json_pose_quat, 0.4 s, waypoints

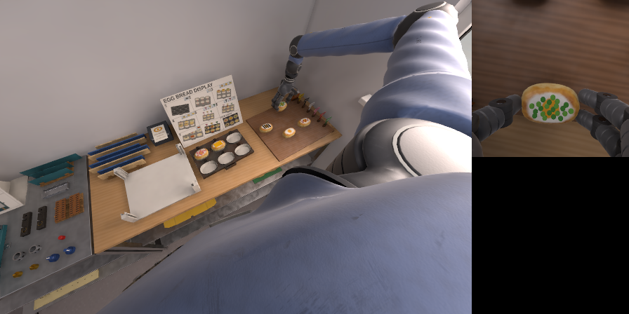R 685 -733 79, 1 0 -100, -6 100 0, 72, tips 0 -48 177, 15 46 178, -15 46 178. Base. Head -31 60. Camera 113 -45 860, 43 -25 -87, -51 -86 0
{"arm": {"position": [0.685, -0.733, 0.079], "rotation": [0.003, -0.030, 1.000, -0.001], "gripper": 0.072, "thumb": [0.000, -0.048, 0.177], "index": [0.015, 0.046, 0.178], "middle": [-0.015, 0.046, 0.178]}, "base": [0.000, 0.000, 0.000], "head": [-0.535, 1.049]}

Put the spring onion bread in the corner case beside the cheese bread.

{"arm": {"position": [0.674, -0.637, 0.089], "rotation": [-0.001, -0.022, 1.000, 0.000], "gripper": 0.069, "thumb": [0.000, -0.047, 0.177], "index": [0.015, 0.045, 0.178], "middle": [-0.015, 0.045, 0.178]}}
